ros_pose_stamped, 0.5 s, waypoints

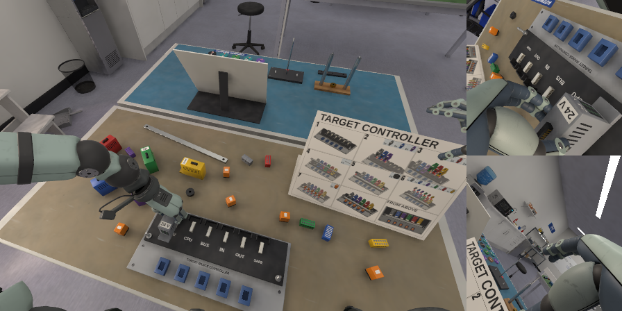R 422 -423 1180, 61 22 -76, 71 26 65, 81, tips 13 -11 103, 20 89 104, 5 90 105, -9 34 56. L 347 173 929, 8 14 -99, 28 95 16, 28, tips 13 -18 104, 20 -59 105, 5 -60 105, -9 -36 47. Base. Head 0 53. Camera 128 -1 1492, 61 0 -80, 0 -100 0
right_pose: {position: {x: 0.4223, y: -0.4229, z: 1.1798}, orientation: {x: 0.538, y: 0.769, z: 0.283, w: 0.200}}
right_gripper: {position: 0.0806}
right_thumb: {thumb_x: 0.0126, thumb_y: -0.0106, thumb_z: 0.1032}
right_index: {index_x: 0.0197, index_y: 0.0889, index_z: 0.1043}
right_middle: {middle_x: 0.0054, middle_y: 0.0896, middle_z: 0.1053}
right_ring: {ring_x: -0.0085, ring_y: 0.0339, ring_z: 0.0558}
left_pose: {position: {x: 0.3466, y: 0.1731, z: 0.9287}, orientation: {x: 0.144, y: 0.986, z: 0.075, w: 0.030}}
left_gripper: {position: 0.0285}
left_thumb: {thumb_x: 0.0126, thumb_y: -0.0183, thumb_z: 0.1040}
left_index: {index_x: 0.0200, index_y: -0.0593, index_z: 0.1053}
left_middle: {middle_x: 0.0050, middle_y: -0.0596, middle_z: 0.1055}
left_ring: {ring_x: -0.0086, ring_y: -0.0355, ring_z: 0.0470}
base: {forward: 0.0000, left: 0.0000, turn_left: 0.000}
head: {pan: -0.002, tilt: 0.918}

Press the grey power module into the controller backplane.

right_pose: {position: {x: 0.4221, y: -0.4230, z: 1.1799}, orientation: {x: 0.538, y: 0.769, z: 0.283, w: 0.200}}
right_thumb: {thumb_x: 0.0125, thumb_y: -0.0103, thumb_z: 0.1033}
right_index: {index_x: 0.0193, index_y: 0.0890, index_z: 0.1043}
right_middle: {middle_x: 0.0055, middle_y: 0.0896, middle_z: 0.1053}
right_ring: {ring_x: -0.0086, ring_y: 0.0339, ring_z: 0.0557}
left_pose: {position: {x: 0.3439, y: 0.1714, z: 0.9196}, orientation: {x: 0.140, y: 0.989, z: 0.051, w: 0.025}}
left_gripper: {position: 0.0137}
left_thumb: {thumb_x: 0.0141, thumb_y: -0.0400, thumb_z: 0.0973}
left_index: {index_x: 0.0189, index_y: -0.0481, index_z: 0.1028}
left_middle: {middle_x: 0.0044, middle_y: -0.0495, middle_z: 0.1014}
left_ring: {ring_x: -0.0086, ring_y: -0.0356, ring_z: 0.0469}
